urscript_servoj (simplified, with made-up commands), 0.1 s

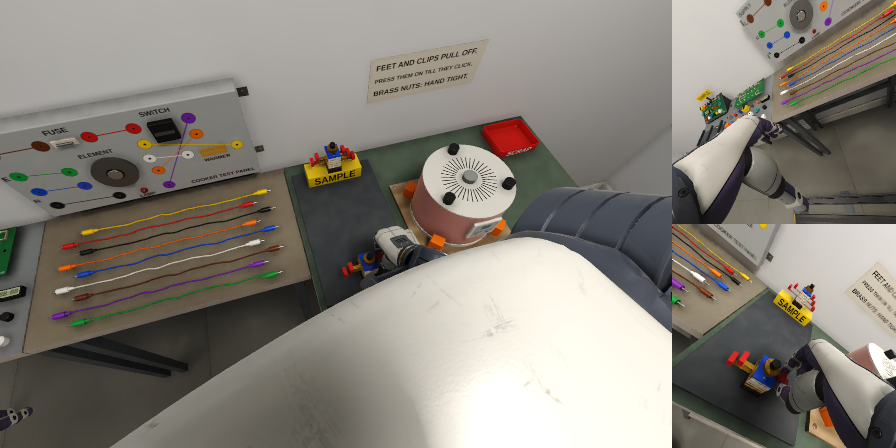R joints -43 32 -7 130 -15 -53 56, 290 -287 850, 7 1 -100, 95 -30 6, 1, tips 16 41 121, 15 67 125, 7 45 63, -10 43 56, -22 42 51. L joints 45 97 -99 133 -2 -36 90, 319 380 932, 0 0 -100, -100 0 0, 96, tips 15 12 123, 21 -106 124, 4 -106 125, -13 -107 122, -28 -104 102. Torso joints 831. Base. Head -34 60. Camera 105 -37 1525, 41 -28 -87, -56 -83 0
right: servoj([-0.7479, 0.5544, -0.1286, 2.2701, -0.2534, -0.9198, 0.9845])
right: rq_move(253)
right: set_thumb([0.016, 0.041, 0.121])
right: set_index([0.015, 0.067, 0.125])
right: set_middle([0.007, 0.045, 0.063])
right: set_ring([-0.010, 0.043, 0.056])
right: set_little([-0.022, 0.042, 0.051])
left: servoj([0.7792, 1.6941, -1.7230, 2.3155, -0.0293, -0.6233, 1.5766])
left: rq_move(0)
left: set_thumb([0.015, 0.012, 0.123])
left: set_index([0.021, -0.106, 0.124])
left: set_middle([0.004, -0.106, 0.125])
left: set_ring([-0.013, -0.107, 0.122])
left: set_little([-0.028, -0.104, 0.102])
set_torso([0.831])
set_base([0.000, 0.000, 0.0000])
set_head([-0.5943, 1.0521])

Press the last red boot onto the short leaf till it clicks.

right: servoj([-0.7460, 0.5557, -0.1287, 2.2696, -0.2502, -0.9213, 0.9837])
right: rq_move(255)
right: set_thumb([0.017, 0.055, 0.116])
right: set_index([0.018, 0.047, 0.120])
right: set_little([-0.021, 0.041, 0.052])
left: servoj([0.7792, 1.6932, -1.7228, 2.3149, -0.0288, -0.6237, 1.5762])
set_base([0.000, 0.000, -0.0002])
set_head([-0.5962, 1.0503])
